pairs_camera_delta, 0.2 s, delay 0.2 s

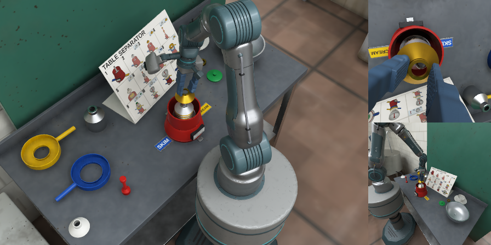R -11 -119 1547, -14 70 70, -91 20 -38, 32. Base. Camera 1442, 0 -57 -82

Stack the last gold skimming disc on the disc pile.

position x=+0 y=+7 z=+9 rotation rx=+0.1 ry=-0.2 rz=+0.3 grip=-4 | base forward=+0 left=+0 turn_left=+0.0
